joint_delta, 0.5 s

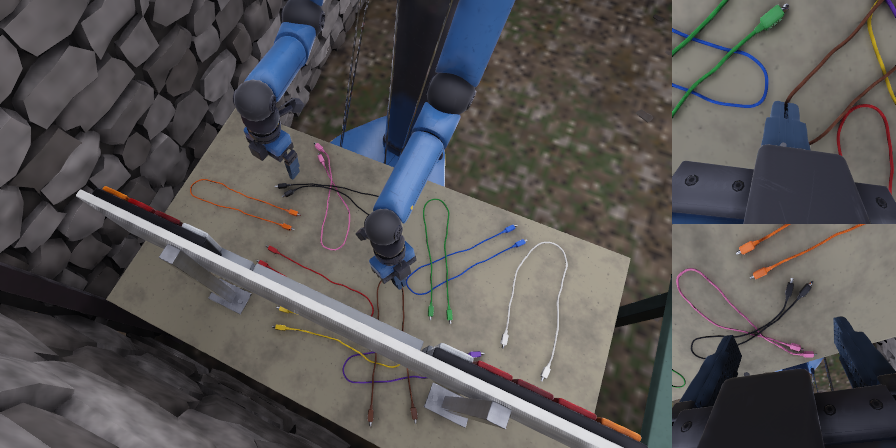R joints -22 19 93 0 -112 22, 506 -40 205, 0 0 -100, 0 -100 0, 94. L joints 7 16 68 -19 -76 67, 548 347 57, 10 34 -94, 95 -32 -1, 2. Torso joints 772. Base. Camera 803 405 1042, -27 -26 -93, -59 81 -5

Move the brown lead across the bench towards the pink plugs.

R500500501500500500500 L412387730489352551498 B500500500
